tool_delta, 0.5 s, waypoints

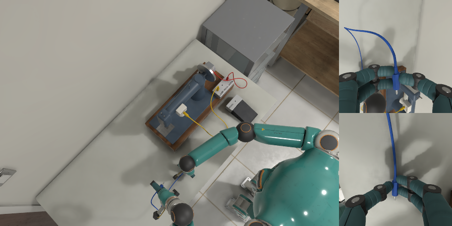R 6 1469 157, -1 100 -1, -69 0 72, 5, tips 0 -12 145, 12 9 146, -12 11 146. L -107 1143 51, -41 83 39, -60 -56 57, 6, tips 0 13 129, 12 -10 130, -12 -10 130. Base. Camera 2295, -5 95 31, 100 6 0

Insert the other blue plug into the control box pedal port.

R478498401489564497495t500514494i500491496m500490496 L429523527484479564494t500491495i500507497m500508496 B500500500
